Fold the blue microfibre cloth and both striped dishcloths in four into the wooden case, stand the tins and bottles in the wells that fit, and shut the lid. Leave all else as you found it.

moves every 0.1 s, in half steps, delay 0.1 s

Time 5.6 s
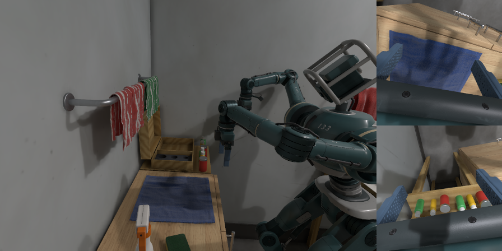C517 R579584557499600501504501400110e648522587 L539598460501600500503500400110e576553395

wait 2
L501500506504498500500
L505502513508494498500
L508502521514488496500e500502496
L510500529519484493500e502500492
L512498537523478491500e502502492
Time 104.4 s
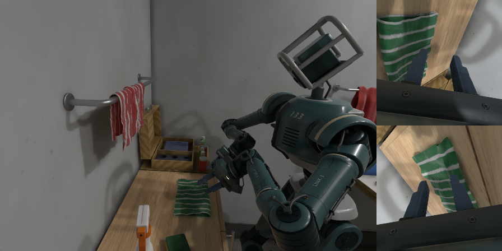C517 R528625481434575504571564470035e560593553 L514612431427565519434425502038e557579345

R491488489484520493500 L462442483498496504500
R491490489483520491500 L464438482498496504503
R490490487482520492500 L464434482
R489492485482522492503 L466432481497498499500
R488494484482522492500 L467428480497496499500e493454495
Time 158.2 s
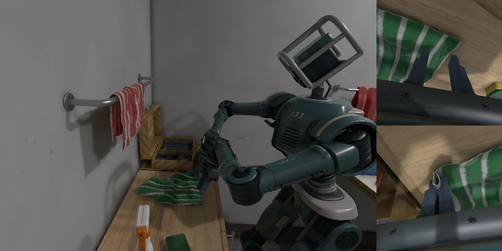C517 R510640496466594502494500400003e555567562 L516633452467594491525499403033e541580382

hold
hold
L498500497500506500500
L496504493502512499500
L493510492502516499500
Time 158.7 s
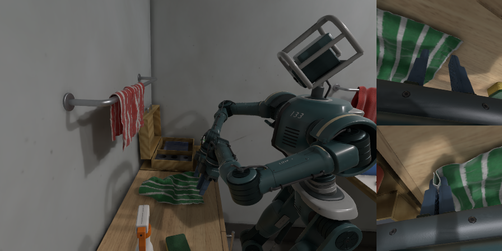C517 R510640496466594503494501400003e555567561 L515633451467594493521500402033e541580380

L494516494500518500500
L497522495501520502500
L499526498501518502500
L499528498500514500500
L500528500500508500500
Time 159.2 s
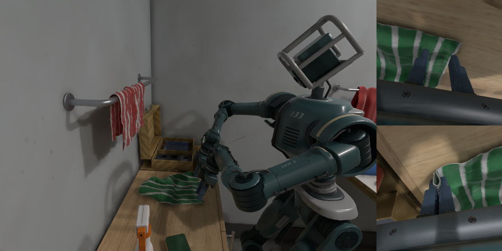C517 R510640496466594503494501400003e555567561 L514640450466594499505500400033e542581377

L500518500500504500500
hold
hold
L500500500
L500506500
L500512500
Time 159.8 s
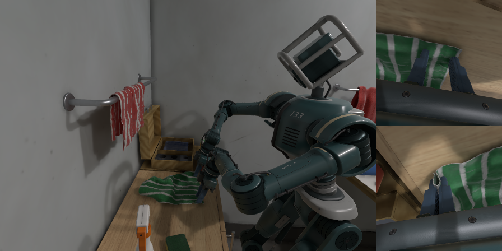C517 R510640496466594503494501400003e555567561 L514642450466594499503500400033e543583376

L500514500
L500512500
L500510500
hold
hold
L500508500
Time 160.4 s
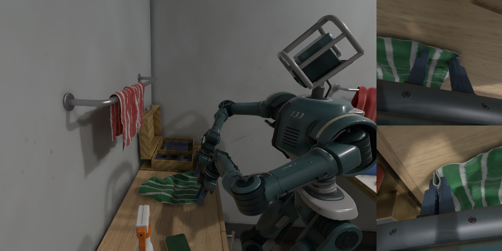C517 R510640496466594503494501400003e555567561 L514644450466594499503500400033e543584377

L500506500
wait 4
L500506500500500500496
hold
hold
L502506499499500498497
hold
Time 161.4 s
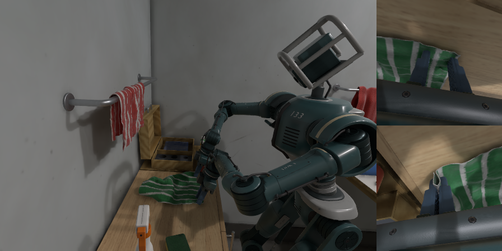C517 R510640496466594503494501400003e555567561 L514644450465594500503501400026e543584377

L502508499
L502508499500500500497
L502506499
hold
hold
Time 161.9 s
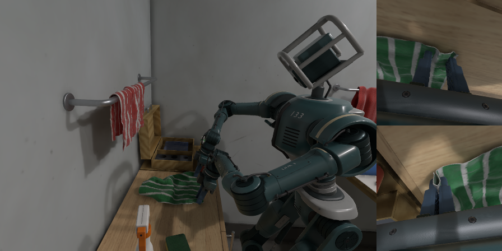C517 R510640496466594503494501400003e555567561 L514644450465594500503501400024e543584377

L502508499499500498497
hold
L502508499499500498497
hold
L501506497500500500497
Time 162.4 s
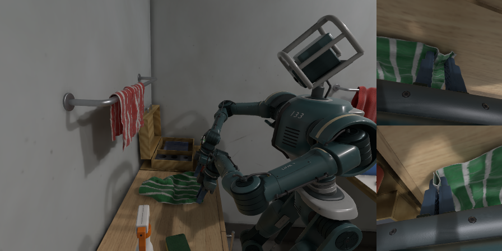C517 R510640496466594503494501400003e555567561 L514644451466594499503500400018e543584377

hold
hold
L501508497
L501508497499500498497
hold
hold
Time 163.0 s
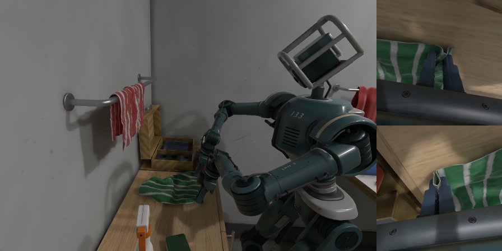C517 R510640496466594503494501400003e555567561 L514644451465594500503501400013e543584377

hold
L501506497499498498496
hold
L501508497
hold
L501508497500500500497
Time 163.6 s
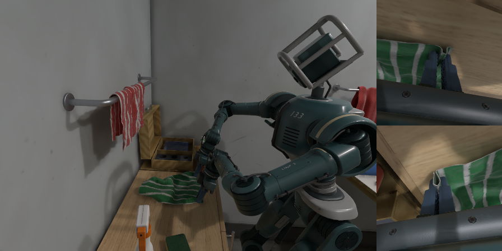C517 R510640496466594503494501400003e555567561 L514644451466594500503501400009e543584377

hold
R499500503 L502508496499500498504
hold
L501508497499500498495
hold
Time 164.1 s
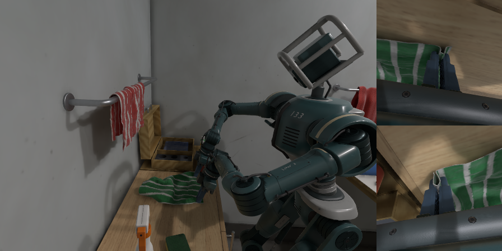C517 R510640496466594503494501400003e555567562 L514644451466594500503501400005e543584377

hold
hold
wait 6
R499492498500500500500 L498498497497500499500
R498482497 L494488494
R498474497501498502500 L490476494497502499500
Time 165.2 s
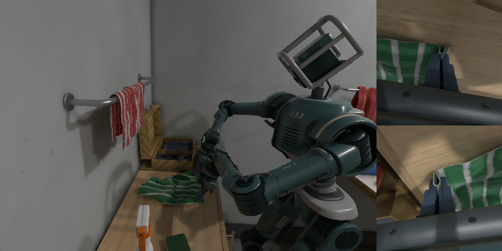C517 R510638495466594502494500400003e555566562 L514643450466594500503501400003e543583377

R498472497 L488470495
R497470495500498500500e496480500 L486468496500502500500
R499466494 L488466495500504500500
R498464492500496500500 L487462494
R498462492 L487460494498502501500
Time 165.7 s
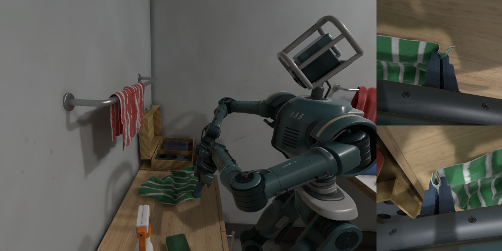C517 R510629494466594501497500400003e554562562 L510633449466594500500500400003e542579375

R495458491 L490458494497504499500
R495456491 L490454494
R494454490 L490452494e493470492
R494454490 L492450493e493466492
R493450488 L492446491
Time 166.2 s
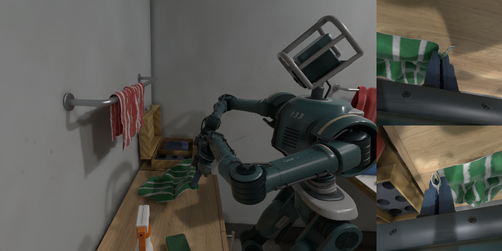C517 R508617491466594501497500400003e553557561 L508621447466594500498499400003e540571374

R493450488 L491446489
R492448491 L491444489
R492448491 L493444488
R494446490e493472492 L493442488
R494446490e492466486 L493442488
